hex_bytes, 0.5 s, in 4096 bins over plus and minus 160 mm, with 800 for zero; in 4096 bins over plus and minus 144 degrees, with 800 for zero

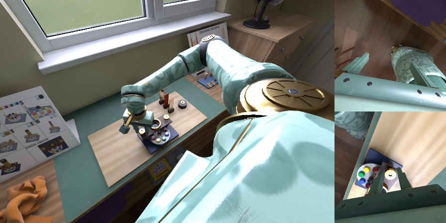R -112 509 320, -1 100 0, -99 -1 16, 35. L -308 654 -216, 0 100 0, 61 0 79, 110. Base. Head -52 49. Camera 1326, 0 76 65, 100 0 0

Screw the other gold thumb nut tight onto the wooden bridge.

8018017F68027FB5DCDC9800800800800800800000800800800800800
